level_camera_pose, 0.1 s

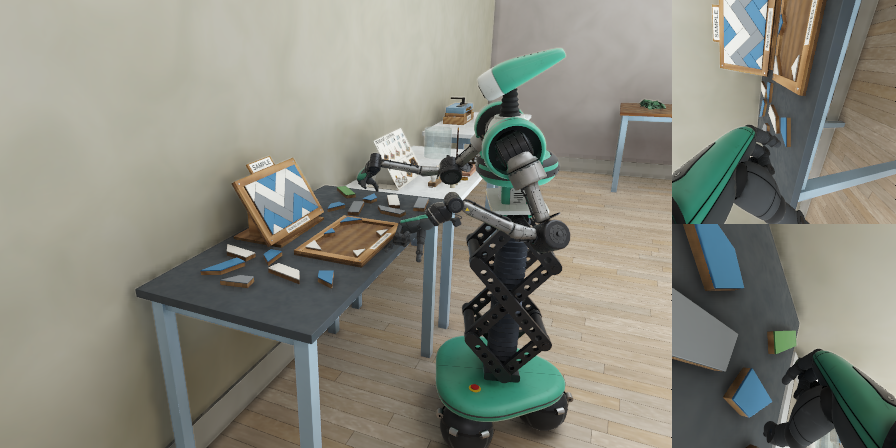R 143 709 2385, 39 78 49, -77 0 63, 35, tips 15 12 124, 15 80 126, 6 44 74, -10 40 66, -21 39 59. L 189 661 1500, -42 76 -49, 75 0 -66, 72, tips 15 12 123, 15 -105 124, 6 -43 74, -10 -40 66, -22 -39 60. Base. Camera 773, -1 35 94, 100 3 0
R536677846539578549423500563035t500500500i500500500m500500500r500500500l500500500 L547665625458576451575500434072t500500500i500500500m500500500r500500500l500500500 B500500500

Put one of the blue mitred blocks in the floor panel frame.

R536677846539578549423499563038t500498500i500504500m500500501r500500501 L547665625457576451575500434072i500500501
